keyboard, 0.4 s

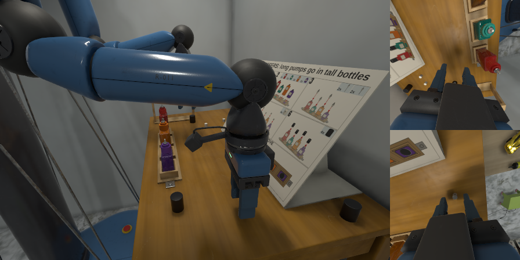R 77 277 277, 0 100 0, 9 0 -100, 41. L -39 188 667, 0 100 0, -97 0 25, 41. Base. Camera 315, -2 40 92, 100 5 0

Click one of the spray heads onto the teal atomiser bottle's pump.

L> d29 f20 w35 q40
